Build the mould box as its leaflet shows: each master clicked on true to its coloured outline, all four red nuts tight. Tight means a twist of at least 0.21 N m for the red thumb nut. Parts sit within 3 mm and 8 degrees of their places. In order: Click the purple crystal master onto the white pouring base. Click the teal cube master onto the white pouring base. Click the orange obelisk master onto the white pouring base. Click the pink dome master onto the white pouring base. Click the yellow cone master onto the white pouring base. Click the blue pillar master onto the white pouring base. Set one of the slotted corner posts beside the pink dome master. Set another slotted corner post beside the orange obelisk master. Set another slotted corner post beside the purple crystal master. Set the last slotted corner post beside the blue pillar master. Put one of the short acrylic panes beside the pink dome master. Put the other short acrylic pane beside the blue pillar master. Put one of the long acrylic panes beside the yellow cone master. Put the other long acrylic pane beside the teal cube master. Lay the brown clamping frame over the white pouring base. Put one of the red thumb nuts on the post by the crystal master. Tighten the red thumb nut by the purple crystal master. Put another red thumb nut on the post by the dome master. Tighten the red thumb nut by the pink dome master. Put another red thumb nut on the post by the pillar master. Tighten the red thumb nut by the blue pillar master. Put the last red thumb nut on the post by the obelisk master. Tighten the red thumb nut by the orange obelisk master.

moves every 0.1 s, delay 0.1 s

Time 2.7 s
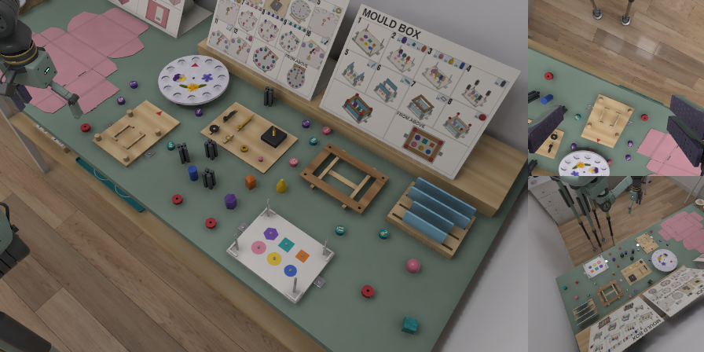C554 R381677424500600500403500525120e305658402

hold
B502499495
B508496484
B516491468
B524487453
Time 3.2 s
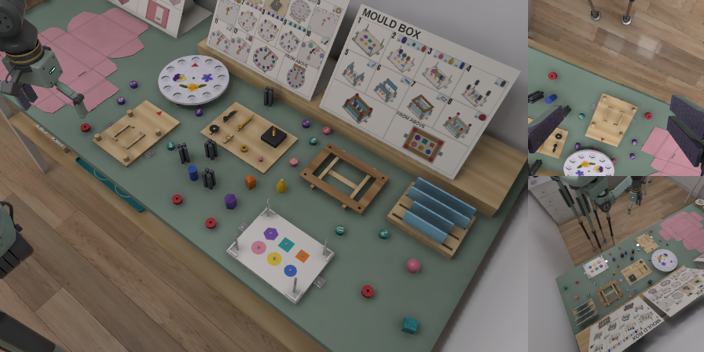C554 R387677425501600500404501528120e308659404

B529484441
B532482434
B533481432
B531482436
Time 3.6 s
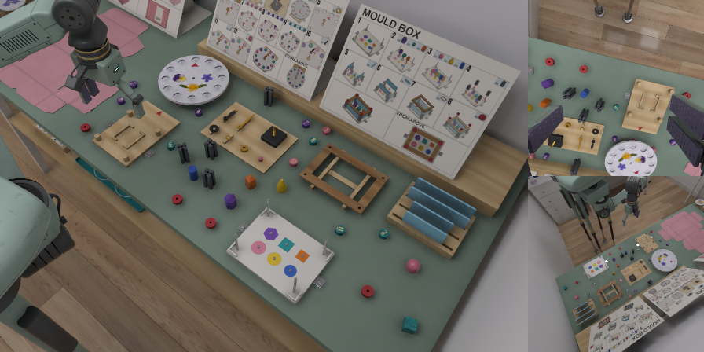C554 R421678427500600500410500544120e336658419

B528484442
B523487452
B517491465
B510495480
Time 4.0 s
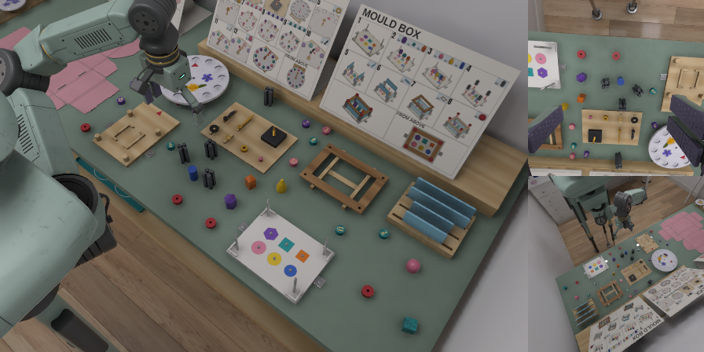C554 R452678423500600500419500558120e369658430

hold
hold
hold
hold
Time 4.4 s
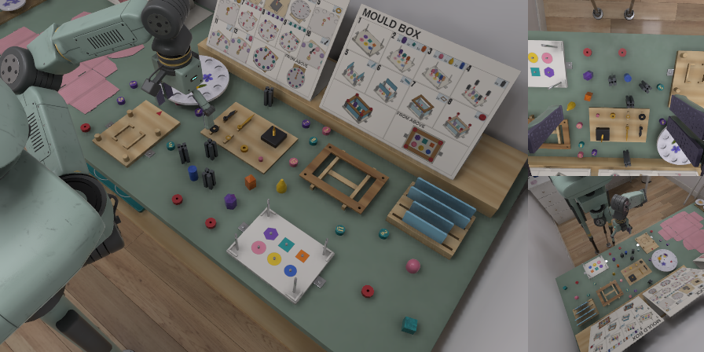C554 R455677422500600500420500560120e376658432

hold
hold
hold
R505512497500500500460e495492494
R510525494500501500460e495492494
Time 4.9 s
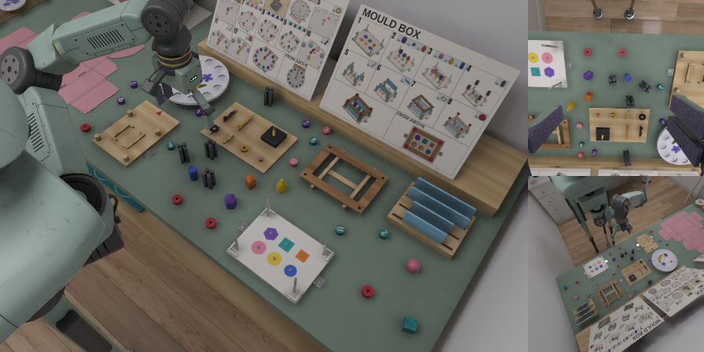C554 R455678422500600500420500560120e376658431

R513535491500501500460e501502501
R517542489500501500460
R518546488500500500460
R518546487500500499460
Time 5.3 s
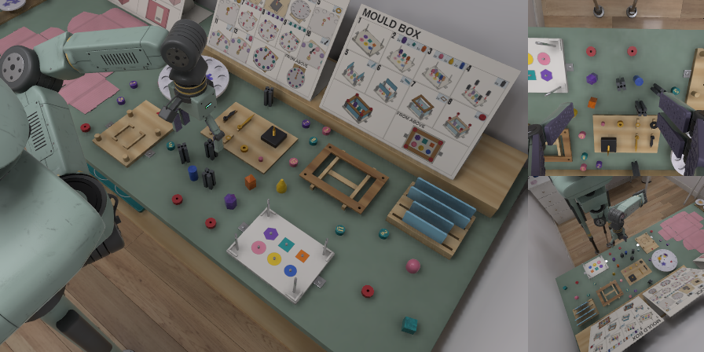C554 R462694418499600500421499561097e376658432

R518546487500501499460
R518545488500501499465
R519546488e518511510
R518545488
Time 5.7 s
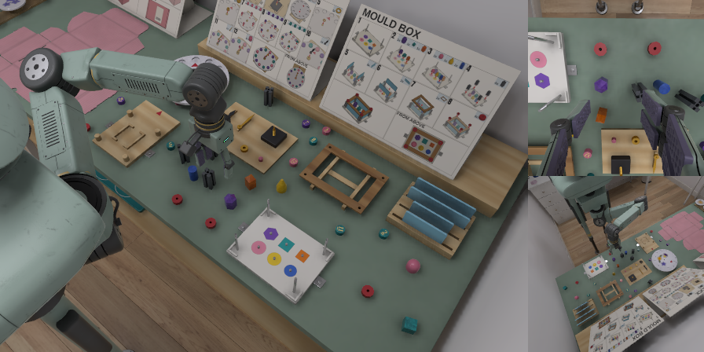C554 R470714413500600500421500561060e383665437

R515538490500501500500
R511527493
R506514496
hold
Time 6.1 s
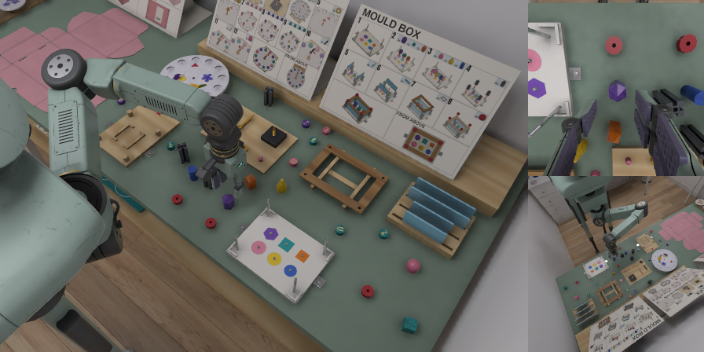C554 R475729409499600500422499562048e391669441

hold
hold
R487496499500498500500
R474492498500497500500
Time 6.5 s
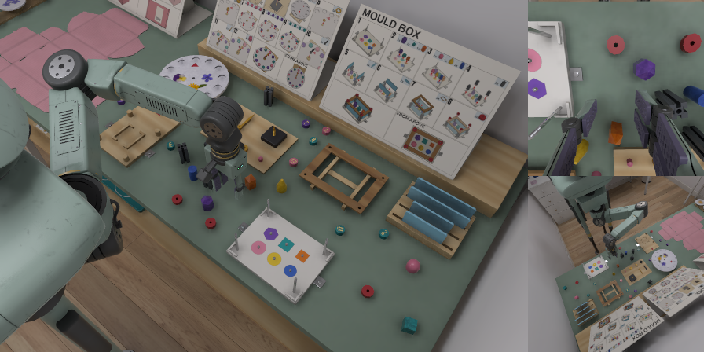C554 R475729409500600500422500562048e391670441

R467491498500496499500
R470493497500497500500
R482497498
R494499500
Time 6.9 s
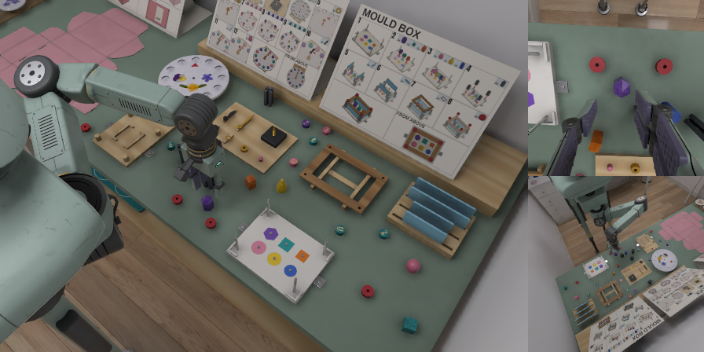C554 R463726408500600500419500558048e378670436

hold
R500500500
R499502500500499500500
R497513500
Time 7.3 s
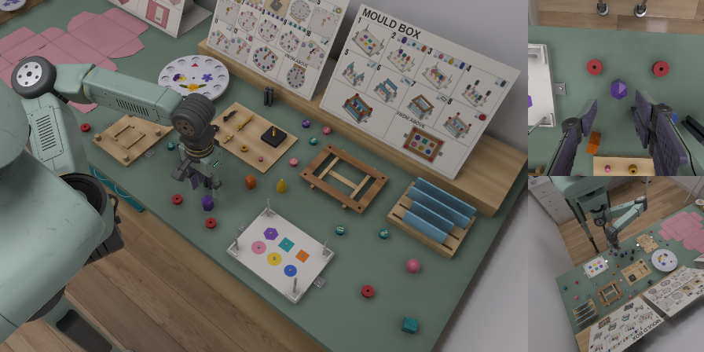C554 R462726408500600500419500558048e376670436

R495525500500500500500
R496532500
R498532500
R499523500
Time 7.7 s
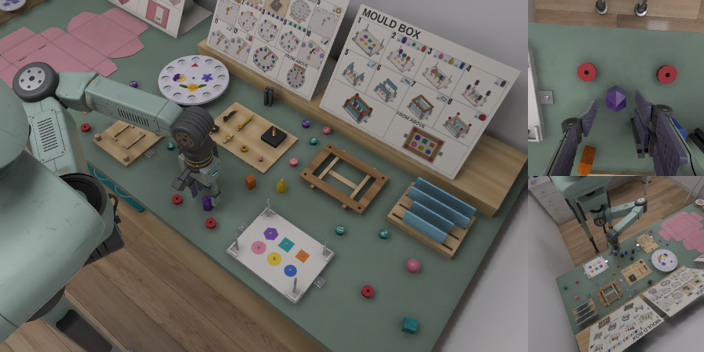C554 R460736408500600500418500558048e375674436

R500514500
R500506500
hold
hold
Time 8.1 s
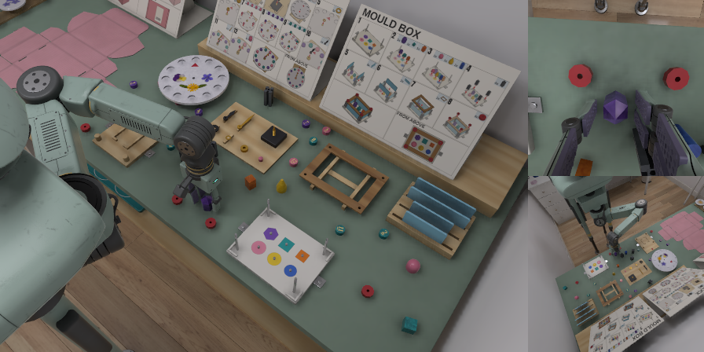C554 R460742408500600500418500558048e375677437

R500500500500500500460
R500500500500500500460
R500500500500500500460
R500500500500500500460
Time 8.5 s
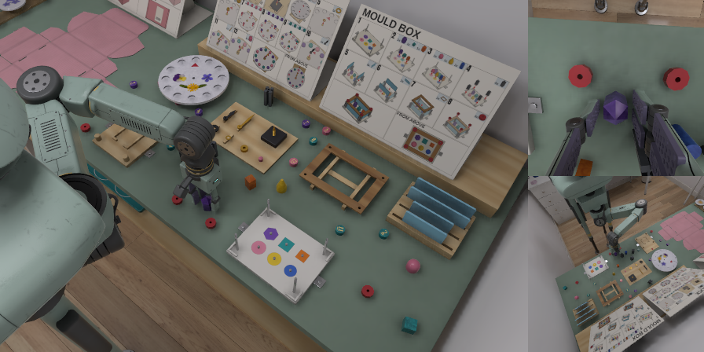C554 R460742408500600500418500558038e375677437

R500500500500500500466
hold
hold
hold
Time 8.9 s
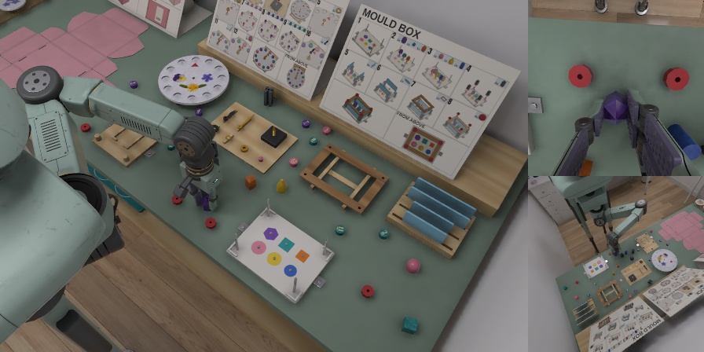C554 R460742408500600500418500558027e375677437

hold
hold
R500485500
R502470499
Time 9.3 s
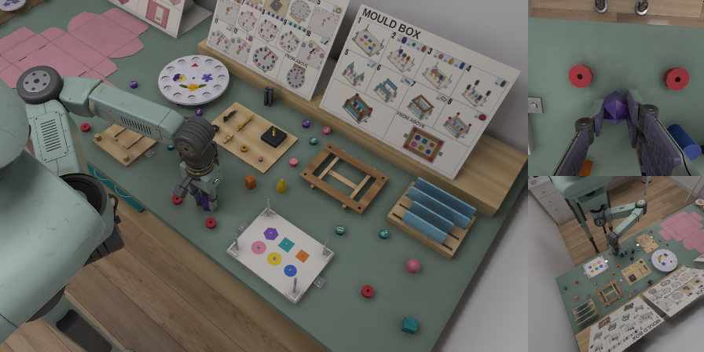C554 R460742408500600500418500558027e375677437

R513466494500501500500
R525470487
R534474482
R537480480500501500500
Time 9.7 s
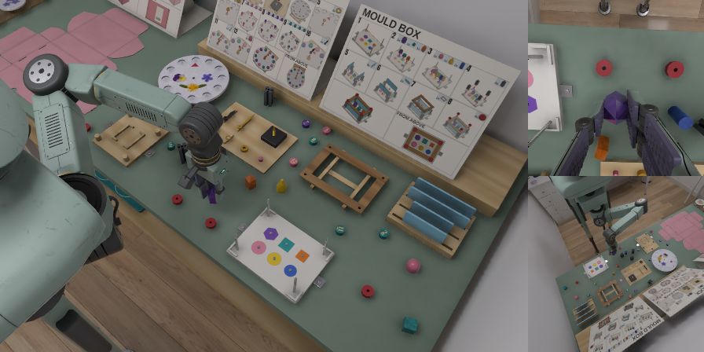C554 R467728404500600500419500558027e382670438

R540483478500502500500
R541485478
R541487478499501499500
R540489478499502499500e548486496
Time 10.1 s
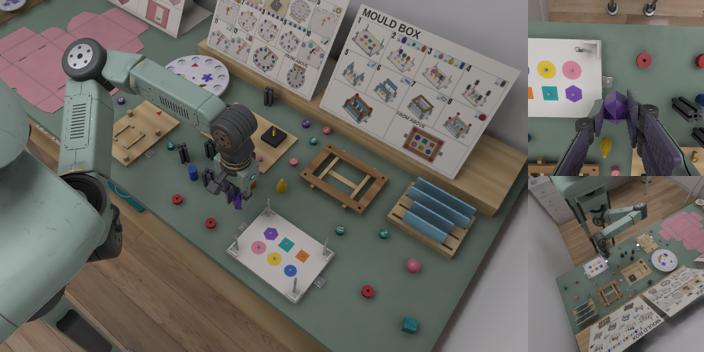C554 R485720395499600500420499560027e405662441

R539497479e548492495
R537507480500501499500e549512499
R523523488e533525503
R508535496e513524505
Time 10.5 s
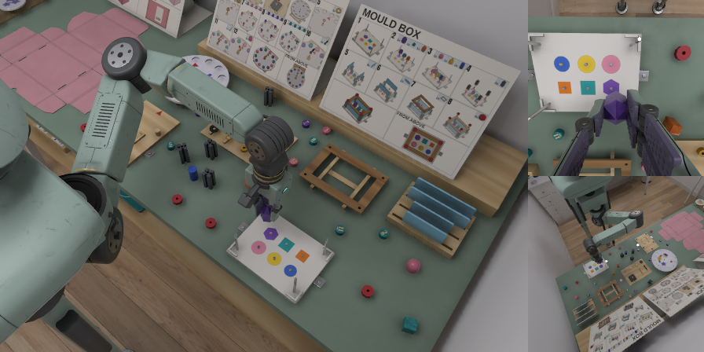C554 R501721386499600500421500562027e426661440

R500533500
R499525500
R499517501
R499510500
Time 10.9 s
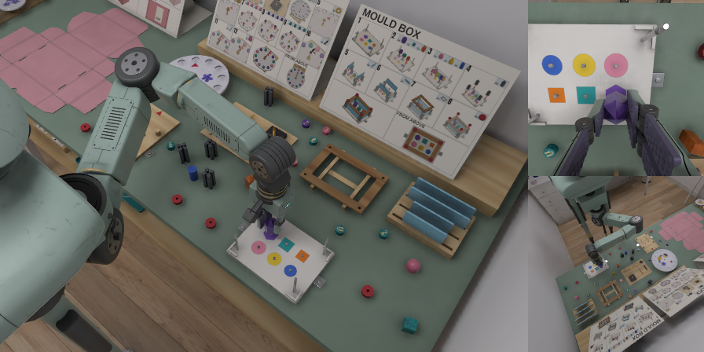C554 R501734386500600500421500562027e430669442

R500504500
R500501500
hold
hold
R500504500
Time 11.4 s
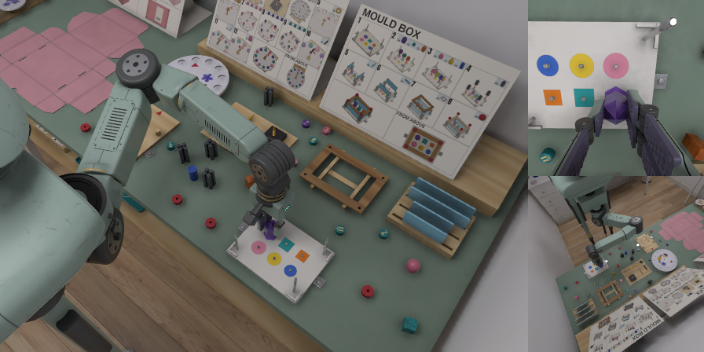C554 R501736386500600500421500562027e430670442

R500507500
R500509500
R500509500
R500510500
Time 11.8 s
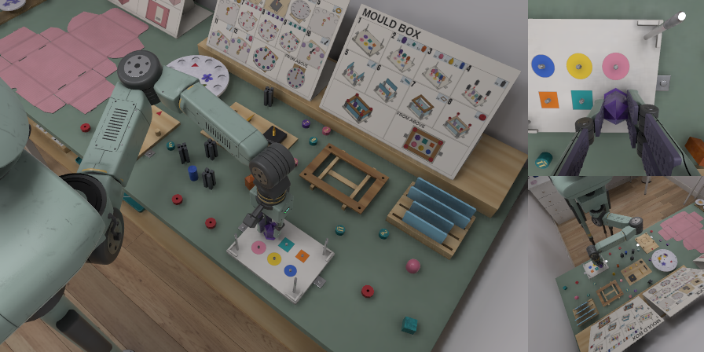C554 R501739386500600500421500562027e430671442

R500511500
hold
hold
R500504500
R500499500
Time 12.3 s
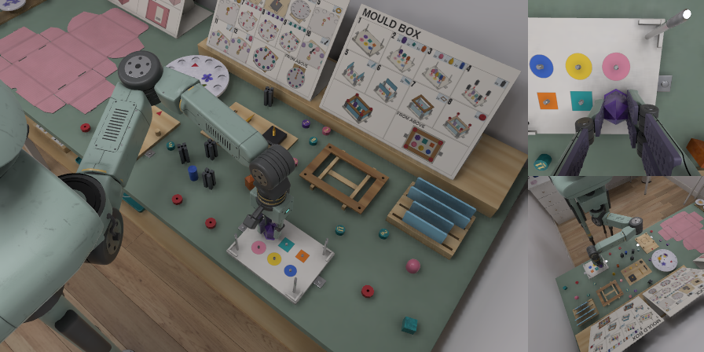C554 R501739386500600500421500562027e431671442

R500497500
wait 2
R500499500
R500500500500500500510
R500500500500500500508
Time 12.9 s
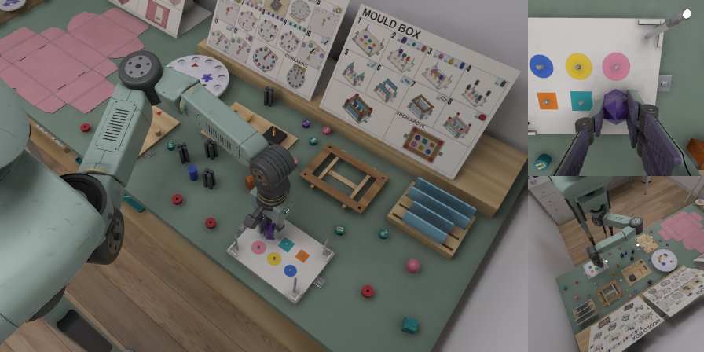C554 R501739386500600500421500562027e431671442

hold
hold
hold
hold
R500488500
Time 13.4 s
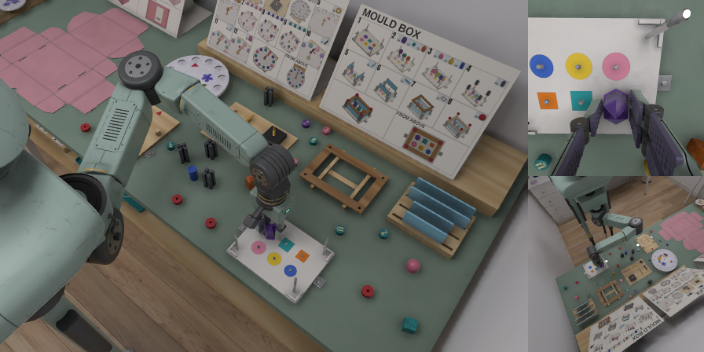C554 R501739386500600500421500562035e431671442

R500475500
R500468500
R500467500
R500467500
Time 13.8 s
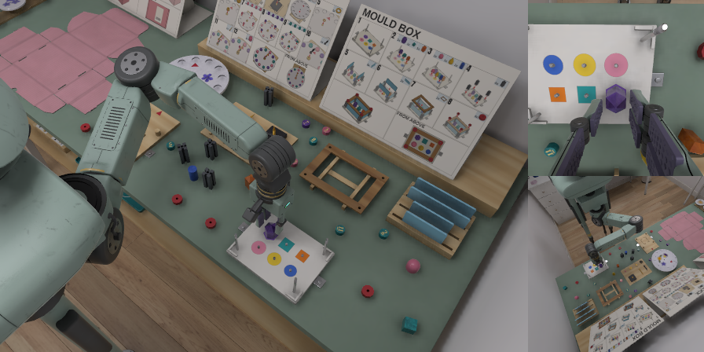C554 R501730386500600500421500562035e430667441

R502469499500500500511
R516474488500498500500
R532482476500496501500
R541493470500495501500
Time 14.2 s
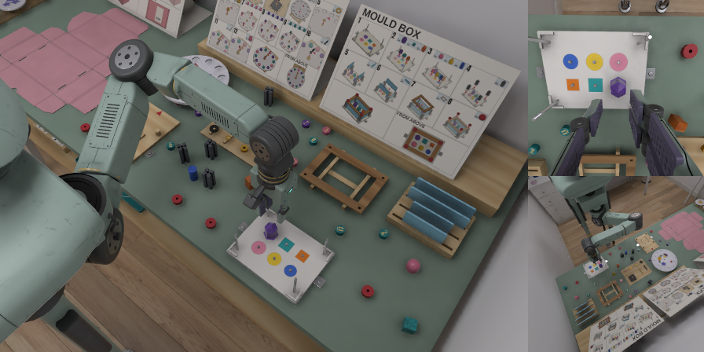C554 R504717384501600500420501561035e432661439

R543502469500495500500
R544506468500495499500
R545508467500495499500
R545508467500495499500
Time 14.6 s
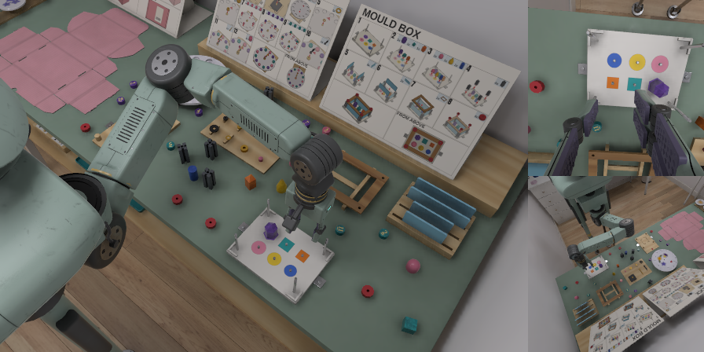C554 R522716371499600500416499555046e454658430

R543508468500495499500
R543508468500495499500
R544509468500495499500
R545509468500495499500
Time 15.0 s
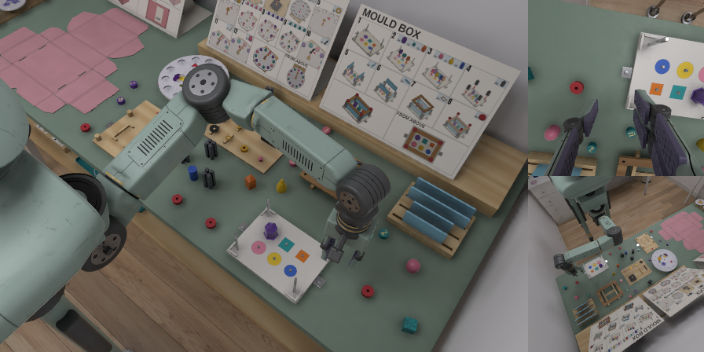C554 R541719357499600500412499548046e473660416

R545509467500495499500
R544509468500495498500
R544510468500495498500
R543514469500494499500
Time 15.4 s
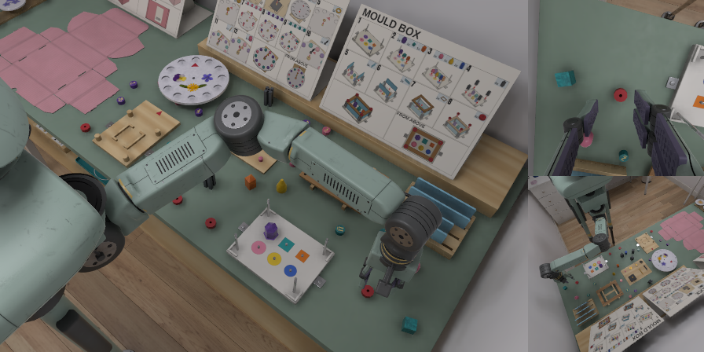C554 R560723344499600500409499542046e488665398

R540519471500494499500
R529524480500495498500
R516525489501496498500
R507517496500497499500
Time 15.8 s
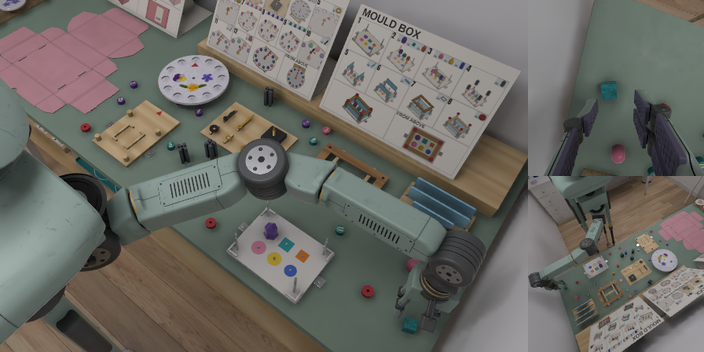C554 R575730332499600500406499534046e498672378

R503507500500499499500
R501501501
hold
R500502500
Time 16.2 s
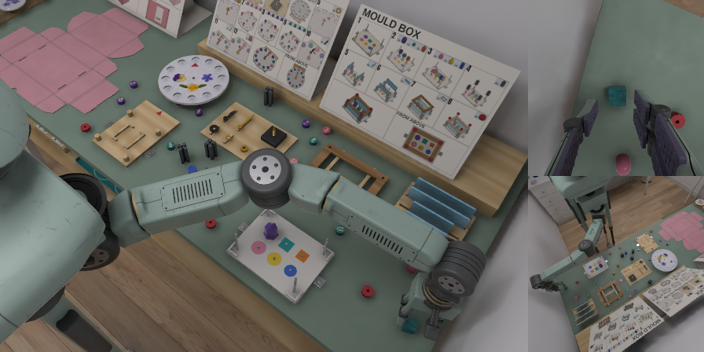C554 R577734331500600500405500532046e499674376

R499513500500499500500
R497525500
R498524500
R500515500
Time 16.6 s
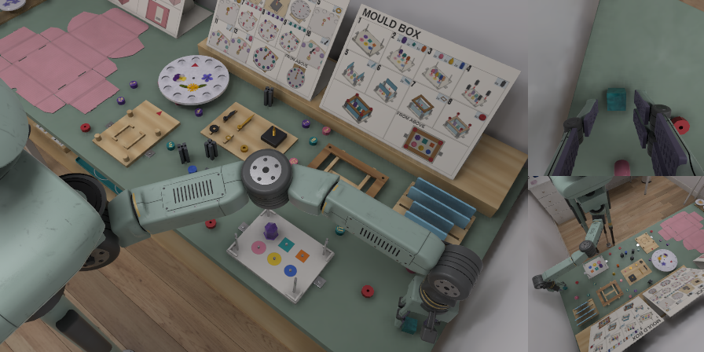C554 R577739331500600500405500531046e499677377

R500506500
hold
hold
R500500500500500500460
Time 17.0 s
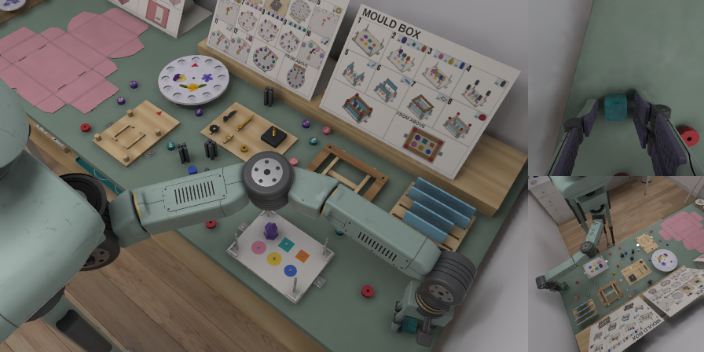C554 R577743331500600500405500531046e500678378

R500500500500500500460
R500500500500500500460
R500500500500500500461
hold
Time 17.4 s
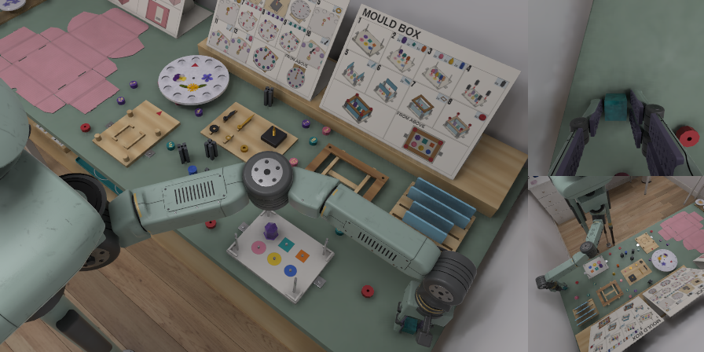C554 R577743331500600500405500531031e500678378

hold
hold
hold
hold
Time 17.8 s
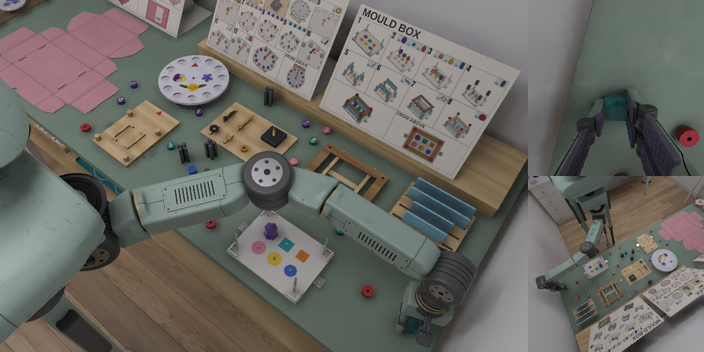C554 R577743331500600500405500531025e500678378

hold
R500487500
R500475500
R500474500
